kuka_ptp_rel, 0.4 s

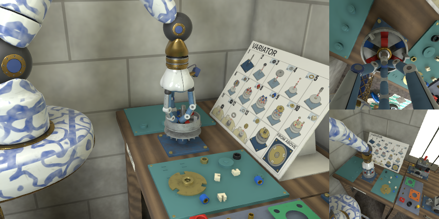R joints -31 30 -30 117 23 39 72, 463 41 900, 0 0 -100, 6 -100 0, 9, tips 0 -14 147, 13 7 147, -7 4 146. Torso joints 544. Base. Camera 205 -702 1265, 26 88 -40, 96 -29 0

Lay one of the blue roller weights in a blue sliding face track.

GRIP(13.9)
SET_thumb({thumb_x 0.0, thumb_y -8.9, thumb_z 3.3})
SET_index({index_x 10.3, index_y 6.9, index_z 4.7})
SET_middle({middle_x -8.9, middle_y 4.8, middle_z 3.7})
